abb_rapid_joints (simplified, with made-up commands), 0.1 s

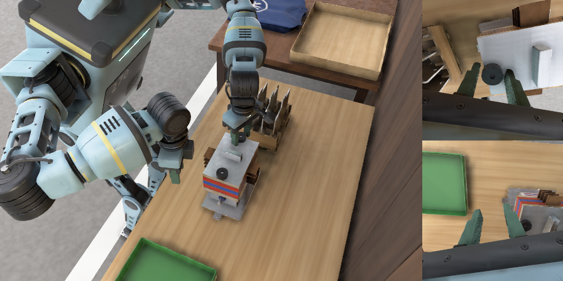R joints 128 61 -92 118 -78 96 -138, 421 -285 272, -1 0 -100, -27 96 0, 36. L joints 130 -1 -115 76 -66 71 45, 506 -46 186, 0 0 -100, -41 -91 0, 41. Torso joints 439. Base. Camera 714 -720 1005, -27 59 -77, 92 39 -2
T_ROB_R: MoveAbsJ [127.8,60.8,-92.3,118.3,-78.2,96.3,-137.8], v10, fine, tool0;
T_ROB_R: g_MoveTo 35.6;
T_ROB_L: MoveAbsJ [130.3,-0.9,-115.1,76.1,-65.8,70.8,44.7], v10, fine, tool0;
T_ROB_L: g_MoveTo 41.0;
Set_torso [439.5];
Set_base [0.0,0.0,0.0];

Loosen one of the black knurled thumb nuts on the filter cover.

T_ROB_L: MoveAbsJ [128.0,0.0,-111.9,76.4,-69.7,73.0,17.6], v150, fine, tool0;
